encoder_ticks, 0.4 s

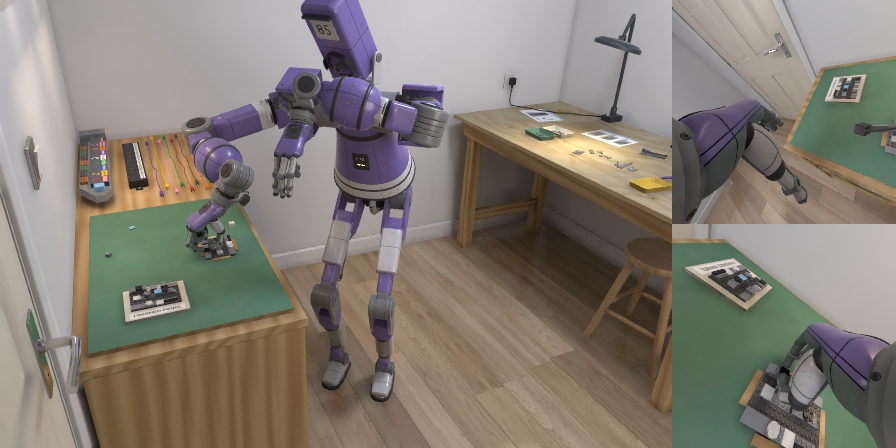R joints 102 54 -82 109 42 -95 104, 544 -279 24, 0 1 -100, 65 -76 -1, 4, tips 18 33 107, 18 59 109, 6 44 63, -10 42 56. L joints 132 16 -78 99 66 -98 79, 532 -39 250, 0 0 -100, -100 0 0, 96, tips 15 12 123, 21 -106 124, 4 -106 125, -13 -107 122. Torso joints 365. Base. Camera 1662 457 766, -84 -28 -46, -31 95 0
3206,2663,1120,3286,2521,965,3226,4,18,33,107,18,59,109,6,44,63,-10,42,56,3552,2232,1164,3175,2800,934,2942,96,15,12,123,21,-106,124,4,-106,125,-13,-107,122,365,0,0,2048

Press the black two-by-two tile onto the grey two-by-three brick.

3203,2660,1120,3285,2519,964,3230,0,18,39,104,19,54,105,6,44,63,-10,42,56,3552,2232,1164,3175,2799,934,2942,96,15,12,123,21,-106,124,4,-106,125,-13,-107,122,365,0,0,2048
